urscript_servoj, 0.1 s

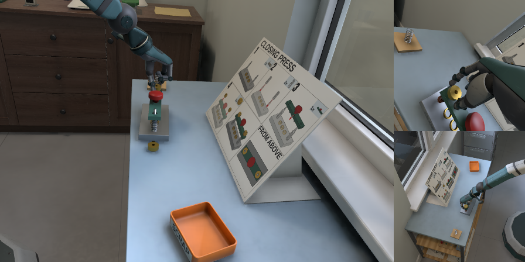R joints 2 35 95 13 0, 696 -4 96, 0 0 -100, 100 -3 0, 11, tips -2 26 125, 31 60 126, 7 45 74. Torso joints 485. Camera 287 -837 502, 49 71 -51, 85 -51 10
servoj([0.0301, 0.6173, 1.6517, 0.2275, -0.0010])
rq_move(227)
set_thumb([-0.002, 0.026, 0.125])
set_index([0.031, 0.060, 0.126])
set_middle([0.007, 0.045, 0.074])
set_torso([0.485])

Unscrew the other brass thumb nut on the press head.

rq_move(203)
set_thumb([0.007, 0.019, 0.125])
set_index([0.022, 0.067, 0.126])
set_middle([0.007, 0.044, 0.074])
